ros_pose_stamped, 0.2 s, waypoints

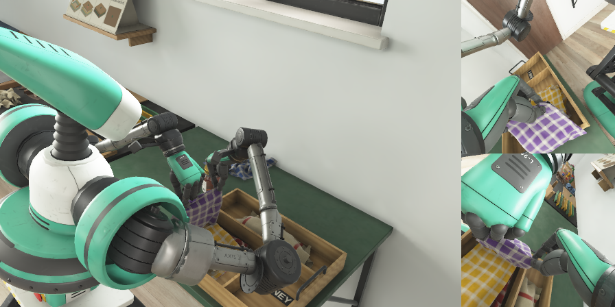R 449 -7 182, 0 -1 -100, 4 100 -1, 0, tips 16 37 125, 18 51 125, 6 45 63, -10 43 56, -22 42 51. L 325 -6 182, 0 0 -100, 1 100 0, 0, tips 16 -38 125, 18 -52 126, 6 -45 63, -10 -43 56, -22 -42 51. Base. Camera -250 -698 888, 63 58 -52, 70 -71 5
right_pose: {position: {x: 0.4487, y: -0.0069, z: 0.1816}, orientation: {x: 0.019, y: 1.000, z: -0.003, w: 0.002}}
right_gripper: {position: 0.0000}
right_thumb: {thumb_x: 0.0156, thumb_y: 0.0374, thumb_z: 0.1250}
right_index: {index_x: 0.0176, index_y: 0.0505, index_z: 0.1254}
right_middle: {middle_x: 0.0063, middle_y: 0.0449, middle_z: 0.0628}
right_ring: {ring_x: -0.0100, ring_y: 0.0431, ring_z: 0.0558}
right_little: {little_x: -0.0218, little_y: 0.0420, little_z: 0.0508}
left_pose: {position: {x: 0.3255, y: -0.0056, z: 0.1824}, orientation: {x: -0.004, y: -1.000, z: -0.002, w: 0.002}}
left_gripper: {position: 0.0000}
left_thumb: {thumb_x: 0.0160, thumb_y: -0.0376, thumb_z: 0.1246}
left_index: {index_x: 0.0182, index_y: -0.0520, index_z: 0.1259}
left_middle: {middle_x: 0.0064, middle_y: -0.0449, middle_z: 0.0629}
left_ring: {ring_x: -0.0102, ring_y: -0.0432, ring_z: 0.0560}
left_little: {little_x: -0.0220, little_y: -0.0416, little_z: 0.0511}
base: {forward: 0.0000, left: 0.0000, turn_left: 0.000}

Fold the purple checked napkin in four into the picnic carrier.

right_pose: {position: {x: 0.4484, y: -0.0085, z: 0.1815}, orientation: {x: 0.019, y: 1.000, z: -0.004, w: 0.002}}
right_thumb: {thumb_x: 0.0169, thumb_y: 0.0581, thumb_z: 0.1171}
right_index: {index_x: 0.0207, index_y: 0.0321, index_z: 0.1168}
right_ring: {ring_x: -0.0104, ring_y: 0.0427, ring_z: 0.0558}
right_little: {little_x: -0.0211, little_y: 0.0412, little_z: 0.0515}
left_pose: {position: {x: 0.3257, y: -0.0078, z: 0.1829}, orientation: {x: -0.004, y: -1.000, z: -0.001, w: 0.002}}
left_thumb: {thumb_x: 0.0170, thumb_y: -0.0561, thumb_z: 0.1178}
left_index: {index_x: 0.0197, index_y: -0.0327, index_z: 0.1176}
left_middle: {middle_x: 0.0064, middle_y: -0.0449, middle_z: 0.0628}
left_ring: {ring_x: -0.0103, ring_y: -0.0434, ring_z: 0.0558}
left_little: {little_x: -0.0216, little_y: -0.0416, little_z: 0.0510}
base: {forward: 0.0000, left: -0.0001, turn_left: 0.000}
